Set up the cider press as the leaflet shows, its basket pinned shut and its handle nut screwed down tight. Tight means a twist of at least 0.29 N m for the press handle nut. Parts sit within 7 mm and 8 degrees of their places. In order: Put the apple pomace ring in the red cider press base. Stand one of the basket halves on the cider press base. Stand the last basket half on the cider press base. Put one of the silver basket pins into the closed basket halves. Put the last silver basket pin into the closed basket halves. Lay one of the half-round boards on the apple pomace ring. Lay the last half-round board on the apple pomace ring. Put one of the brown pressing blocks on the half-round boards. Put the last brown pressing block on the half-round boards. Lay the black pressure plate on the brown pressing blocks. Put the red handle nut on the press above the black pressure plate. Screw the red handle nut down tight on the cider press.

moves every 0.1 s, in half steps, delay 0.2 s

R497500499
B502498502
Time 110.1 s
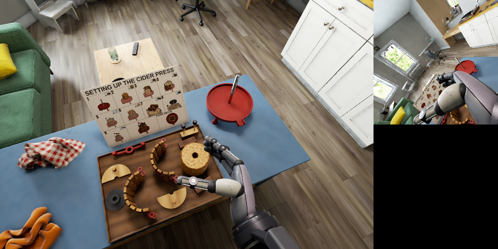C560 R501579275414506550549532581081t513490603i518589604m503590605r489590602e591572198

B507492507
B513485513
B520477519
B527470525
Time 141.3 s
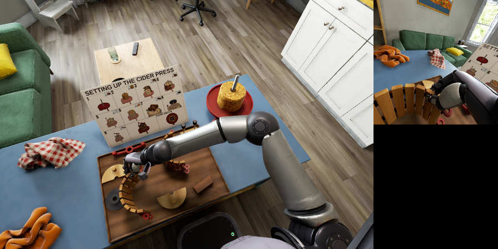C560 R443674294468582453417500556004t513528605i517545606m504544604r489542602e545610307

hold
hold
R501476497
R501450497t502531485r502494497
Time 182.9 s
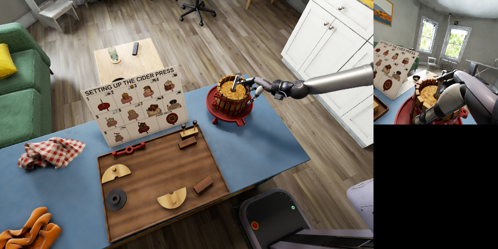C560 R558659376433574492459472587062t512489603i512589604m505537563r491534556e663601345

R499482498499502498500t500515502i500491502
R499462498498504497500t500517501i500489501
R500440496497506495500t500511501i500486501
R499426494497506495500i500488500
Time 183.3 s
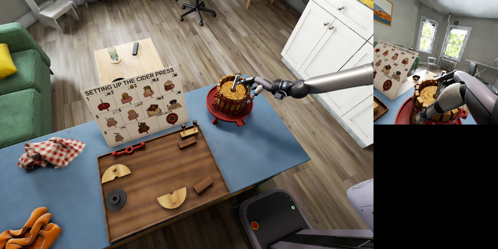C560 R558655376434575493460473587044t512501605i512579605m505537563r491534555e662598344

R499430494497506495500t501502499i500488500
R500444496497506495500t500501498i500491500
R501466497t500505499i500495500
Rt500508499i500497500
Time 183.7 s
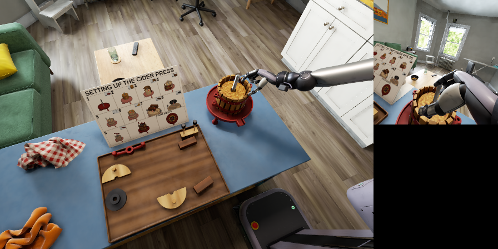C560 R558645376436577493461475589034t513505605i512566605m505537563r491534555e659585336

R499494498t500501500i500496500
Rt500510499i501487498m500500498r500500499
Rt500501500i500499500m500499500r501500500
Rt501512498i501492498m500500499r500500499
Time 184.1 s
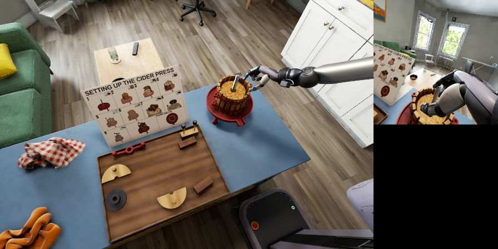C560 R558643376437577494462476589025t513511605i513560605m505537562r491534555e658583334

Rt500501500i500507500m500500501r500500501
hold
R501500497i499507501
hold
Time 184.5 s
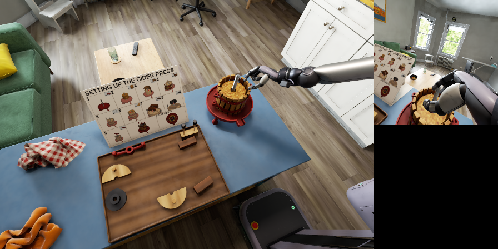C560 R558643376437577494462476589019t513517604i513561605m505537562r492534556e658583334

hold
R499500498
hold
hold
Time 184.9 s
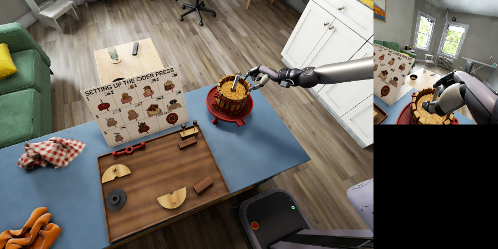C560 R558643376437577494462476589022t513516604i513564605m505537562r492534556e658583334

hold
B500503500
B500513500
B500527500
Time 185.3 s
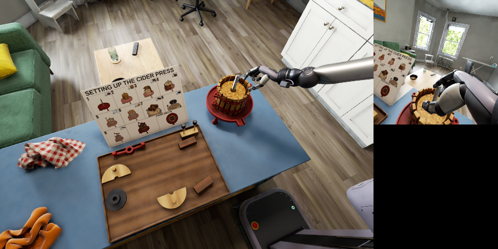C560 R558643376436577494462476589022t513515604i513564605m505537562r492534556e657583334

B500541500
B500551500
B500558500
B500561500
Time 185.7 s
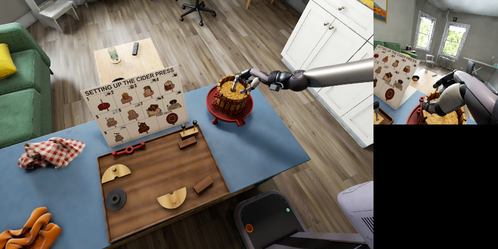C560 R540644369437577494462476589022t513515604i513564605m505537562r492534556e642583328

B500560500
B500556500
B500549500
B500538500
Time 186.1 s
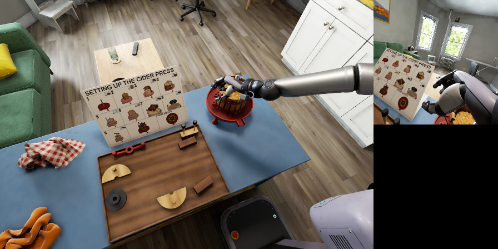C560 R518643360437577494462476589022t513515604i513564605m505537562r492534556e618583319

B500525500
R508498502 B500511500
hold
hold
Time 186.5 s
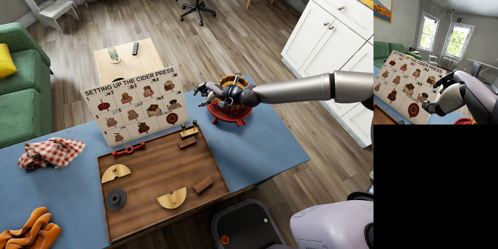C560 R507644356437577494462476589022t513515604i513564605m505537562r492534556e607583315

hold
hold
hold
hold
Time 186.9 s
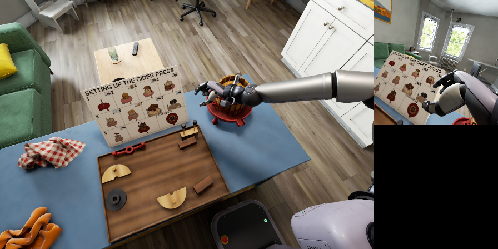C560 R508644357437577494462476589022t513515604i513564605m505537562r492534556e608583315

hold
R501516497496504498500
R500536496492510493500
R499564491487516489500
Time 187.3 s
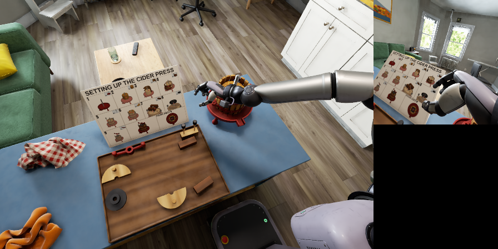C560 R508644357437577494463477590022t513515604i513564605m505537562r492534556e607583315

R498582489485522486500
R498594489480524486500
R499592491480524486500
R500576493482520489500
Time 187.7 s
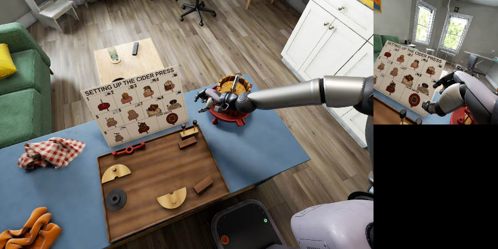C560 R508657355442581493472488595022t513515604i513564605m505537562r492534556e599585312

R501556495489516493500
R502530496
R502514496496504498500
R501504497
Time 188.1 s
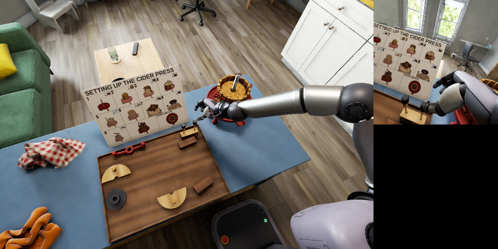C560 R508668355445583492481497598022t513515604i513564605m505537562r492534556e592588310

hold
hold
hold
R496518498
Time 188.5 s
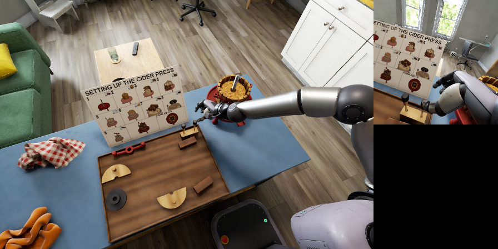C560 R508669354445583491481498598022t513515604i513564605m505537562r492534556e591588310

R492538498
R491552496501500502500
R492554498
R496550498
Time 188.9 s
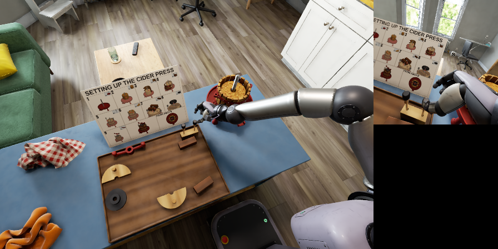C560 R507675354445583491481498598022t513515604i513564605m505537562r492534556e590593312

R497542499
R499526498
hold
hold
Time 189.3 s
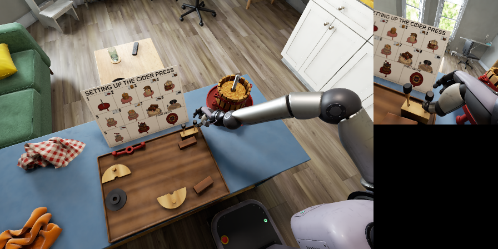C560 R507682354445583492481498598022t513515604i513564605m505537562r492534556e590599316

R501500497
hold
hold
Rt500505500i500495500
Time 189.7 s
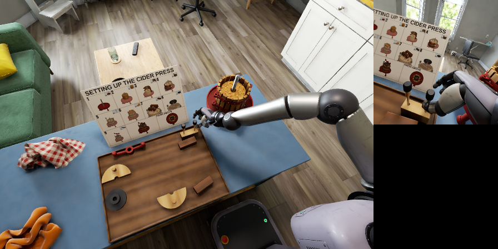C560 R507682354445583492481497598022t513515604i513564605m505537562r492534556e590600316

hold
Rt500505500i500495500
Rt500504500i500495500
Rt500504500i500495500
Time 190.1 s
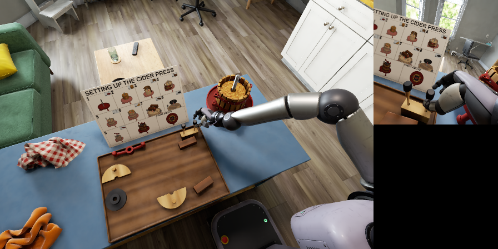C560 R507682354445583492481497598015t513520604i513559605m505537562r492534556e590600316

Ri500495500
Rt499504500i500495500
Ri500495500
Rt500501500
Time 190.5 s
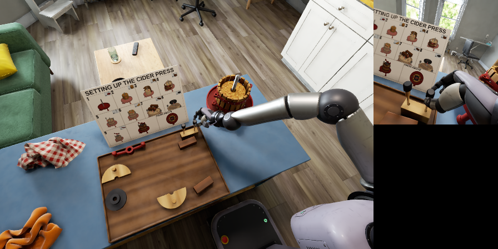C560 R507682354445583492481497598008t513524604i513553606m505537562r492534556e590600316

Rt501503499i501496499m500500499r500500499
Rt501508498i501492497m500500497r500500497
hold
Rt501510498i501492498m500500497
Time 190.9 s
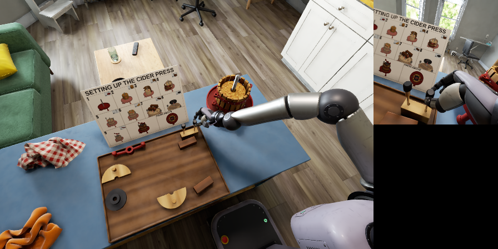C560 R507682354445583492481497598007t513524604i513551605m505537561r492534554e590600316

Rm500500497r500500498
Rr500500498
Ri502491497m500500497r500500498
hold
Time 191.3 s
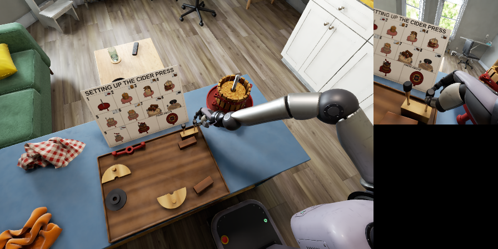C560 R507682354445583492481497598007t513525605i513552606m505537558r492534552e590600316

Ri501491497m500500498r500500498
R499496498m500500498r500500498
R499482498
R499464498m500500498r500501498
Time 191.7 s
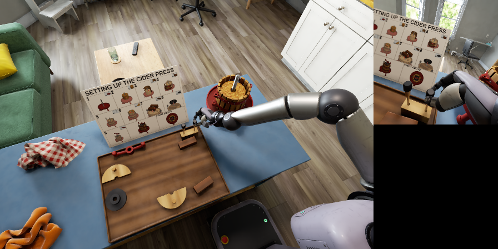C560 R507682354445583492481498598007t513525605i513552605m505537555r492534549e590600316

R501446497
R501438497e502454476
R502440499
R500450500m500501499r500501499
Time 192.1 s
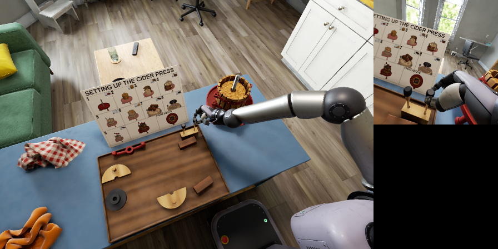C560 R507675354445583492481497598007t513525605i513552605m505537553r492535548e591594313

R500468500
hold
hold
hold
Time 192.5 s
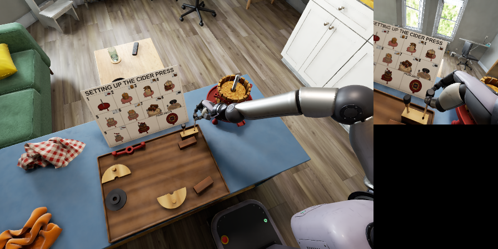C560 R507669354445583492481497598007t513525605i513552605m505538552r492536547e590589310

hold
hold
R516482500500502500500
R533464502500506500500
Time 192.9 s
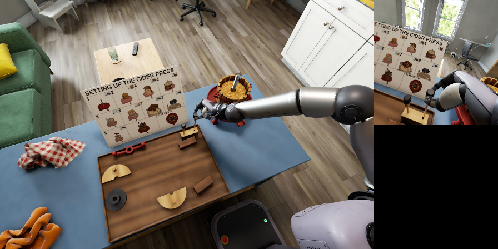C560 R507668354445583492481497598007t513525605i513552605m505538552r492536547e590589310

R559440505500508500500
R578422508500510500500
R589410511500512500500
R594406510498514501500
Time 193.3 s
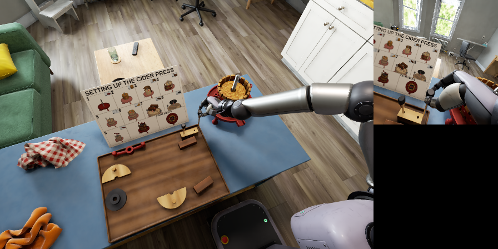C560 R515660356444583494485497599007t513525605i513552605m505538552r492536547e597581307

R597406511498514501500e546424425
R600406516498514501500e558436432
R601412527500516500500
R603422538500516500500
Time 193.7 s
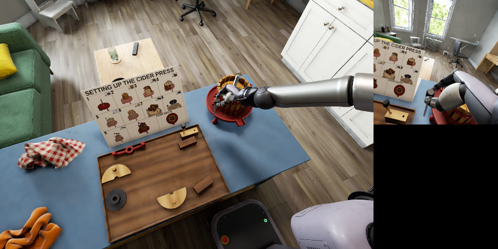C560 R533642359443582499495498600007t513525605i513552605m505538552r492536547e606568297

R604438551498516501500
R601452566498516501500
R597468583498516501500e589524538
R591482593500518500500
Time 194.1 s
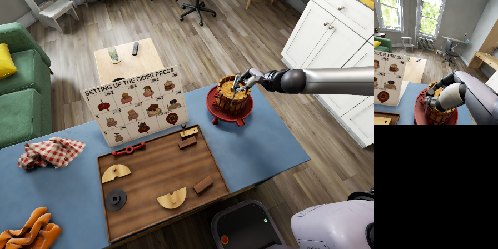C560 R551632369443582504505498600007t513525605i513552605m505538552r492536547e626566299

R586496600500518500500
R582502602500516500500
R578506603500516500500
R571508595498514501500
